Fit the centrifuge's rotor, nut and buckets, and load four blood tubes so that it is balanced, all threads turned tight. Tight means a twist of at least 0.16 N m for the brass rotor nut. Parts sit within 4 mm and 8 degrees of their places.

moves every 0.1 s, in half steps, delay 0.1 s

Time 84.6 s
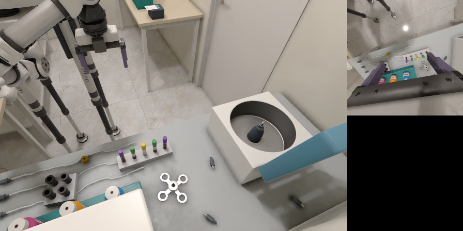C550 R444599384500600500596500529110e376576336

hold
B500501500
B500504500
B500508501
B500513501
B500517502
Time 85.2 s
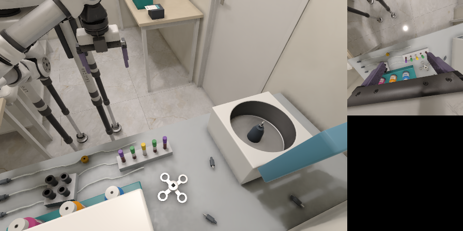C550 R446599385500600500596500529110e379576337

B500521502
B500524502
B500528502
B501531503
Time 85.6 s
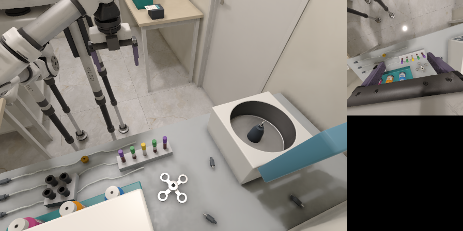C550 R455599388500600500595500530110e390576340

B501534503
B500537503
B500539503
B500541504
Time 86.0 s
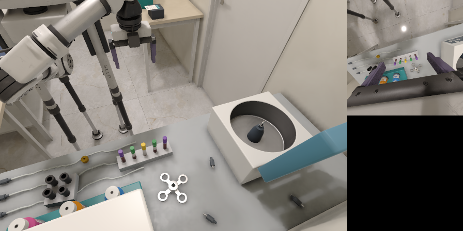C550 R468599392500600500595500530110e401576344

B500542504
B500544504
B500545504
B501545504
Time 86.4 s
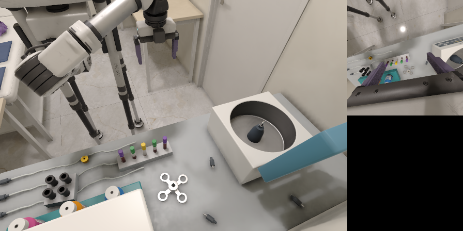C550 R489599400500600500595500532110e425576351

B501545504
B500545504
B500544504
B500542504
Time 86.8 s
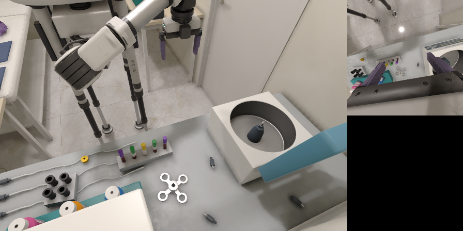C550 R508599407500600500594500533110e445576358

B500541504
B500539503
B501537503
B501534503
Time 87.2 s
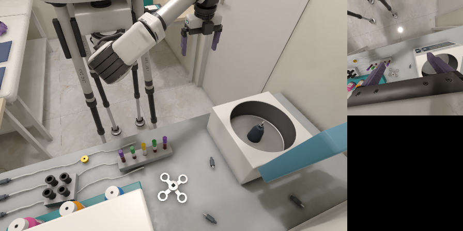C550 R523599414500600500594500534110e458576362

B500532503
B500528502
B500525502
B500521502
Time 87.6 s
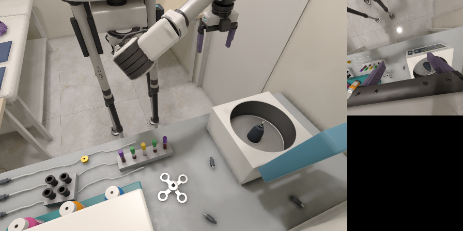C550 R538599420500600500594500535110e475576368

B500517502
B500513501
B500509501
B500505500
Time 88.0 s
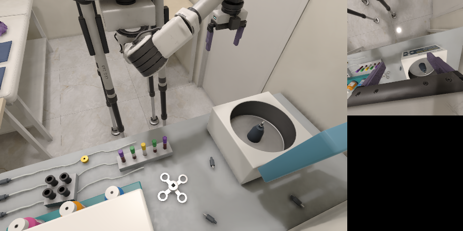C550 R545599422500600500594500535110e481576370

hold
hold
hold
hold
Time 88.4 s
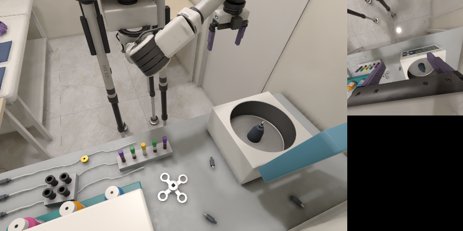C550 R546599422500600500594500535110e481576371

hold
R489500478500506500460
R479500453500514500460
R468500425500526500460
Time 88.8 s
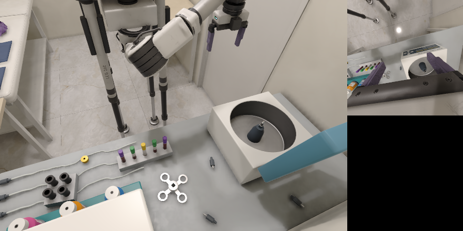C550 R544599420500600500595500532110e480577370

R462500409500534500460
R457500403500536500465
R457500403500538500500e422508490
R460500407498538502500e412484506
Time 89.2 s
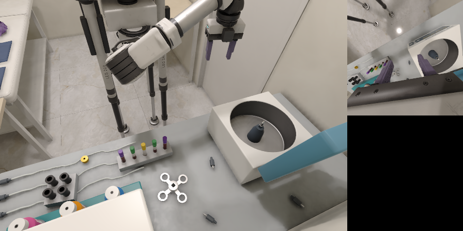C550 R536599400500600501600500509058e465580365

R460500411498538502500e418480512
R462498413498538500500e434494508
R464500413500538500500e446504503
R466500415500538500500
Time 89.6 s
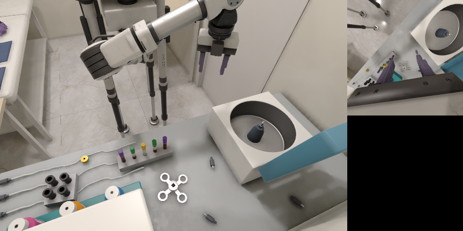C550 R527599379500600501597501477058e446579367

R466500417498540500500
R464504419498540500500
R464508421500538500500
R466514421500538500500
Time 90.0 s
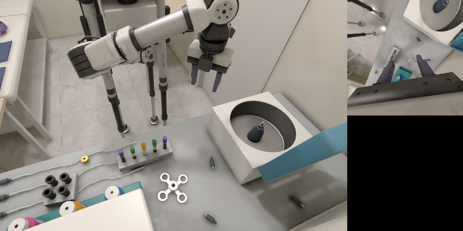C550 R521600363500600500588500453058e440579367

R468520423498538500500
R468530425498538500500
R468538427500538500500
R470546431500538500500
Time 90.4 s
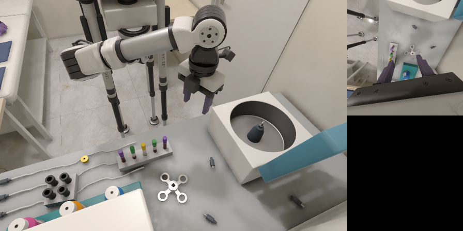C550 R514605347500600500571500430058e434582368

R472554437498538500500
R474562441498538500500
R477568447500538500500
R481576452500538500500
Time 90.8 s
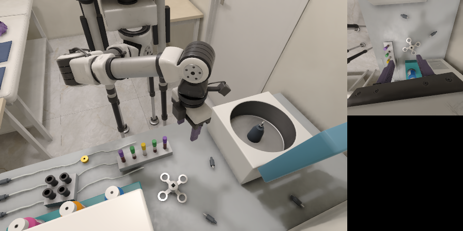C550 R507619332500600501545501411058e429588367

R483582458498538500500
R485590464498538500500
R487594468500538500500
R489600472500538498500
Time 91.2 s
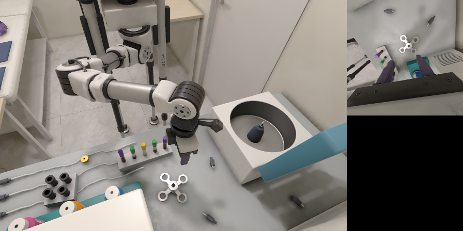C550 R504636325499600500522500402058e426594366

R489606476498538498500
R492608482498532500500
R494610486500526500500
R498610490500514500500
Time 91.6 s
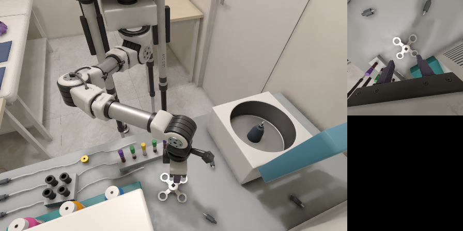C550 R502661320500600500494500400058e423606364

R498604492
R500580496
R500554500
R500526500
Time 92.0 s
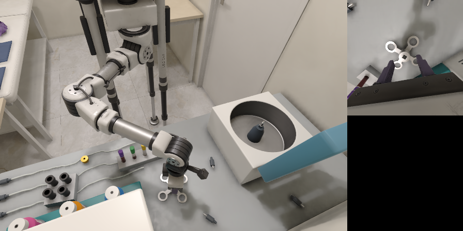C550 R502679319500600500493500400058e423615363

R500508500
hold
hold
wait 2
R494514504500502500500
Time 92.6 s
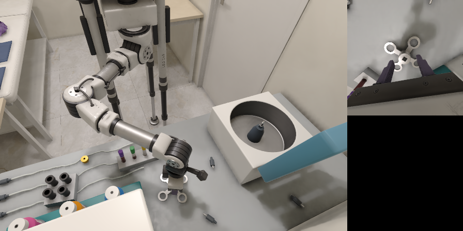C550 R502680319500600500493500400058e423615363

R488528506
R490534506
R496532502
R500528500
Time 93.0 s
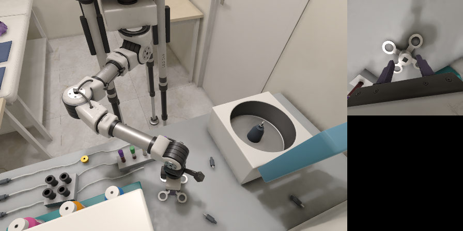C550 R500686321500600500492500400058e421618364

R500524500
R500514500
hold
hold
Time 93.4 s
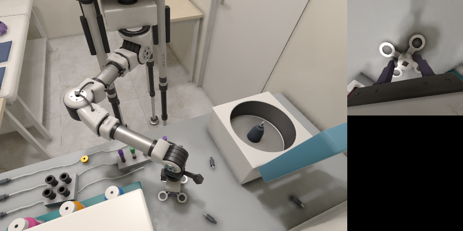C550 R500690321500600500492500400058e422620364

R500500500500500500469
hold
hold
hold
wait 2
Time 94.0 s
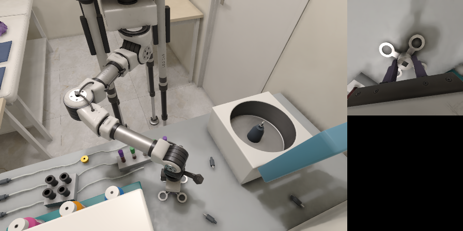C550 R500690321500600500492500400037e422620364

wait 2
R500476500
R502450500
R506418504500502500500
R510400508500506500500
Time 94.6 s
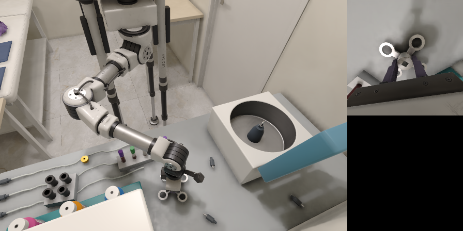C550 R500685320500600500492500400037e421617364

R520392513500508500500e510454500
R533396521500508500500e520456497
R547406531500508500500e530454495
R559416538500510500500
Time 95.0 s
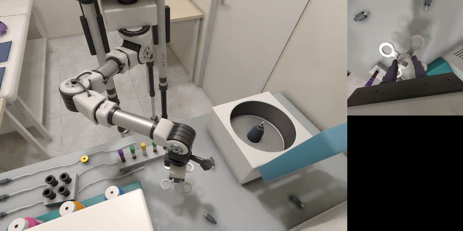C550 R506661324500600500486500401037e425605363

R571430546500510500500
R579442552500510500500
R587456554500510500500
R590468558502510500500
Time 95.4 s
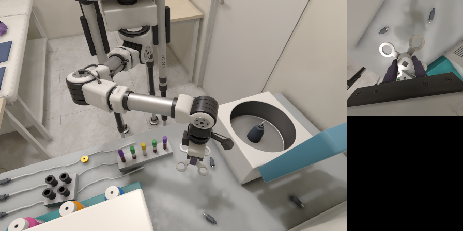C550 R519648333500600499480499402037e434598362

R592480560502510498500
R594488560500510498500
R594494560500508500500
R594498560500508500500
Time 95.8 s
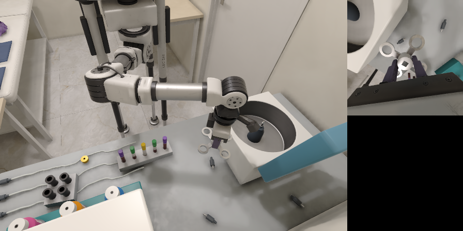C550 R538643345500600500472500404037e450594360

R594500560500510500500
R594498560500510498500
R594498560500508498500
R594498560500508498500
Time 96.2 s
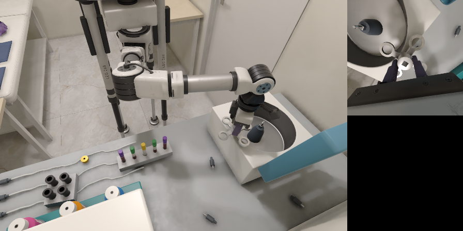C550 R561643360500600500465500406037e473592362

R592498560500508500500
R585500556500508500500
R567500544
R545498529
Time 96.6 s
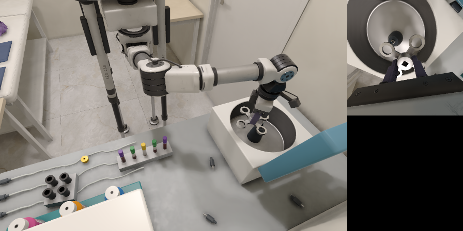C550 R578643371500600500460500408037e488592366

R522498513
hold
hold
hold
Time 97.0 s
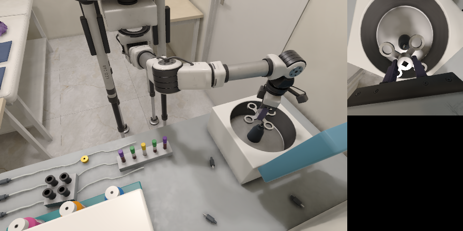C550 R584643375500600500460500409037e494592368

hold
R510502494
R520508487
R524510485
R522510487498502502500
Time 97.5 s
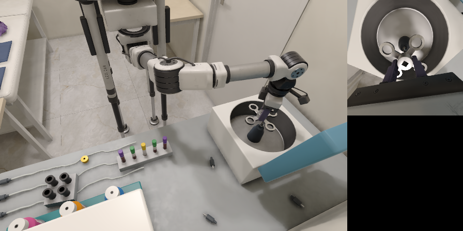C550 R586644373500600500460500408037e497593369

R512516492
R504524498500500500500
R500530498
R500530500
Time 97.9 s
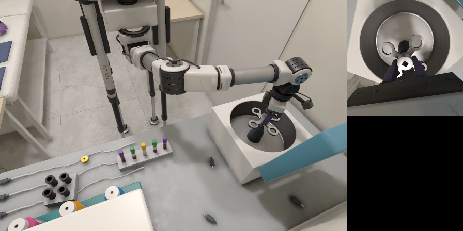C550 R589648372499600500459500409037e499596370

R500524500
R500516500
R500514500
R500514500
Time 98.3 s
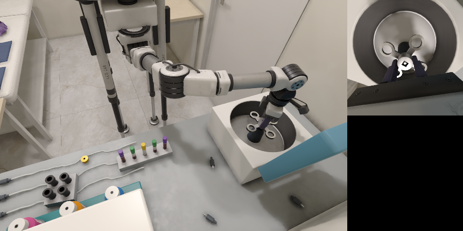C550 R589653371499600500459500409037e499598369

R500514500
R500510500
R500506500
hold
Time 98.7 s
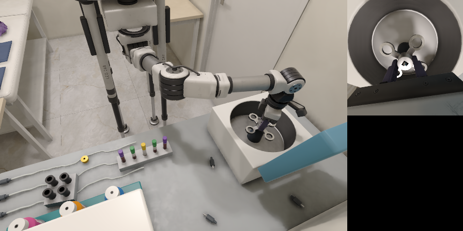C550 R589656371499600500459500409037e499599369

hold
R500500500500500500512
hold
hold
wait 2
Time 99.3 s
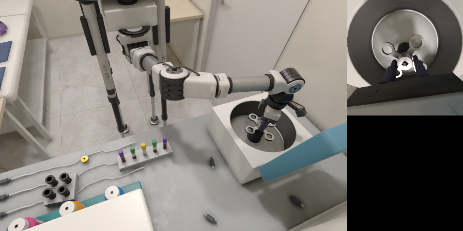C550 R589656371499600500459500409048e499599369

hold
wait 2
R500480500
R496460500
R482456500500498500500
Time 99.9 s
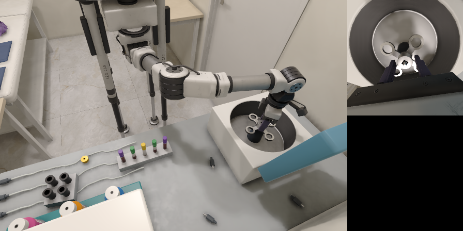C550 R589652371499600500459500409049e499597369

R462468495500496500497
R432480490500490500500
R406488486500484500500
R390496485500482500500
